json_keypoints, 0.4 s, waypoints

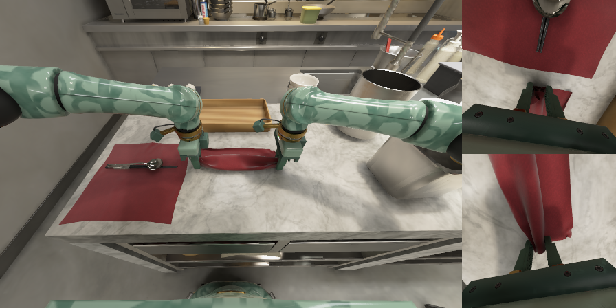R 470 -154 13, 1 1 -100, 100 -2 1, 24. L 474 109 13, 1 0 -100, 100 -1 1, 24. Base. Head 0 49. Camera 153 0 417, 66 0 -75, 0 -100 0
{"right": {"points": [469.0, -155.2, 133.0, 447.9, -153.2, 12.9, 491.7, -153.9, 13.2]}, "left": {"points": [473.0, 109.4, 133.1, 495.8, 108.9, 13.2, 451.4, 109.2, 13.0]}, "base": [0.0, 0.0, 0.000], "head": [0.001, 0.852]}

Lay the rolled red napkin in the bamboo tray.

{"right": {"points": [465.9, -154.8, 129.0, 449.6, -153.2, 9.0, 482.0, -153.9, 9.0]}, "left": {"points": [470.5, 109.3, 131.1, 487.9, 109.0, 11.2, 455.3, 109.0, 10.9]}, "base": [0.2, -0.3, 0.001]}
